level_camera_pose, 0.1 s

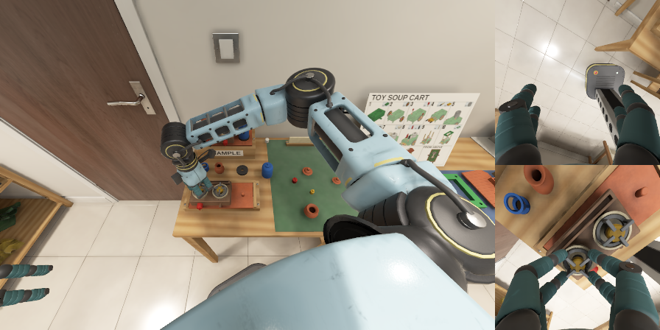R -163 493 277, 0 100 1, 72 0 -69, 27, tips 19 -21 131, 19 22 131, -19 22 130, -19 -22 131. L -403 335 -19, 0 100 0, 88 0 47, 112, tips 19 66 131, 19 -66 131, -19 -66 131, -19 66 131. Base. Head -28 53. Camera 593, 0 80 61, 100 0 0
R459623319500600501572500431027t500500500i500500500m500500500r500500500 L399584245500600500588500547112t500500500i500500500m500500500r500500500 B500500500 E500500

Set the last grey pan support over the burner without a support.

R459624319500600501572500431013t500501500i500499500m500499500r500502500
